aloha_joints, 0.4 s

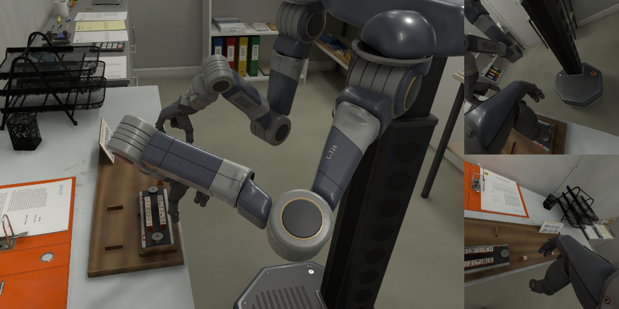R joints -25 17 -7 114 -36 -113 51, 421 -126 907, 0 0 -100, 77 -63 0, 60, tips 15 10 124, 24 84 126, 6 84 125, -10 40 66, -21 40 59. L joints 37 62 -72 79 96 -107 -96, 419 145 905, 1 0 -100, 76 65 1, 60, tips 15 -9 124, 23 -84 126, 6 -84 125, -10 -41 64, -22 -40 58. Torso joints 576. Base. Camera 481 807 1461, -19 -82 -54, -98 20 4
[0.652, 1.088, -1.259, 1.376, 1.671, -1.867, -1.682, 0.62, 0.015, -0.009, 0.124, 0.023, -0.084, 0.126, 0.006, -0.084, 0.125, -0.010, -0.041, 0.064, -0.022, -0.040, 0.058, -0.434, 0.296, -0.118, 1.992, -0.626, -1.964, 0.895, 0.62, 0.015, 0.010, 0.124, 0.024, 0.084, 0.126, 0.006, 0.084, 0.125, -0.010, 0.040, 0.066, -0.021, 0.040, 0.059, 0.576, 0.000, 0.000, 0.000]

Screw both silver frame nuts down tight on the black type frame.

[0.660, 1.098, -1.272, 1.377, 1.688, -1.863, -1.681, 0.62, 0.016, -0.010, 0.124, 0.023, -0.085, 0.126, 0.006, -0.084, 0.125, -0.010, -0.040, 0.066, -0.022, -0.040, 0.059, -0.435, 0.295, -0.118, 1.988, -0.626, -1.962, 0.897, 0.62, 0.015, 0.010, 0.124, 0.023, 0.083, 0.126, 0.006, 0.084, 0.126, -0.010, 0.040, 0.065, -0.021, 0.040, 0.059, 0.577, 0.000, 0.000, 0.000]
